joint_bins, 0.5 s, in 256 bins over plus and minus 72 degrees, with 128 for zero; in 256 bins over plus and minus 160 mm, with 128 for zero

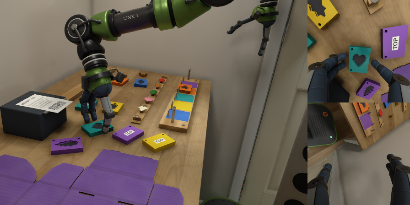R joints 2 -42 136 -1 -110 -2, 231 -225 207, 41 0 -91, 91 0 41, 126, tips 0 -75 146, 12 74 147, -12 74 147. L joints 27 10 62 -25 -103 -38, 380 421 25, 0 0 -100, -97 23 0, 59, tips 0 39 146, 12 -37 147, -12 -37 147. Torso joints 816. Base. Camera -105 880 373, 52 -76 -39, -80 -59 9

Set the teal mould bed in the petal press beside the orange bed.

128 128 128 128 128 128 255 128 128 128 128 128 128 128 128 128 128 129 126 128 130 129 103 128 124 128 128 132 128 128 132 128 128 128 128 128
